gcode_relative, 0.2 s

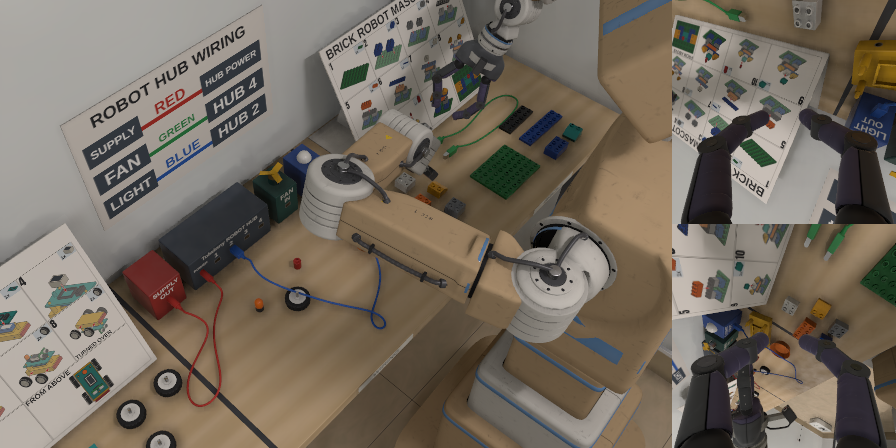R 427 -138 186, 25 39 -89, -88 -29 -37, 30, tips 0 -24 146, 0 23 146. L 480 -18 151, 57 -49 -66, 13 85 -51, 30, tips 0 23 146, 0 -23 146. Base. Camera -92 805 1152, 40 -47 -78, -76 -65 -1

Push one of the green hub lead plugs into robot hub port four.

T1 G91 G1 X3.3 Y-13.1 Z-22.6 A-8.6 B5.9 C-8.3 S29.9
T2 G91 G1 X-12.9 Y-8.1 Z16.6 A-10.9 B0.5 C-1.3 S29.6
